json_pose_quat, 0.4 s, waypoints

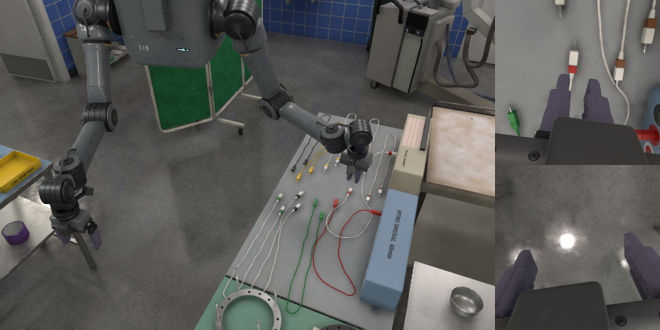R 585 -148 101, 0 0 -100, 0 -100 0, 94. L 153 651 87, -13 6 -99, 39 92 0, 18. Base. Camera 1197 503 996, -75 -17 -65, -19 98 -3
{"right": {"position": [0.585, -0.148, 0.101], "rotation": [0.000, -1.000, 0.000, 0.000], "gripper": 0.094}, "left": {"position": [0.153, 0.651, 0.087], "rotation": [0.070, -0.196, -0.978, -0.014], "gripper": 0.018}, "base": [0.000, 0.000, 0.000]}

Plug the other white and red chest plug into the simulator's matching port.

{"right": {"position": [0.585, -0.149, 0.101]}, "left": {"position": [0.147, 0.647, 0.087], "rotation": [0.069, -0.160, -0.985, -0.012]}}
